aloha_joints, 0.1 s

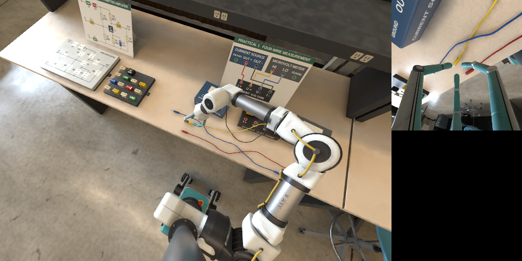R joints 130 7 -117 92 -45 51 50, 467 222 60, -6 37 -93, -97 -24 -4, 28, tips 0 -20 200, 17 10 200, -18 10 199. Torso joints 232. Base. Camera 162 24 848, 31 18 -93, 48 -88 0
[2.269, 0.126, -2.047, 1.605, -0.780, 0.883, 0.871, 0.16, 0.000, -0.020, 0.200, 0.017, 0.010, 0.200, -0.018, 0.010, 0.199, 0.232, 0.000, 0.000, 0.000]

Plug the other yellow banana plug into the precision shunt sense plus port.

[2.254, 0.119, -2.055, 1.606, -0.792, 0.865, 0.875, 0.16, 0.000, -0.020, 0.200, 0.017, 0.009, 0.200, -0.018, 0.010, 0.199, 0.232, 0.000, 0.000, 0.000]
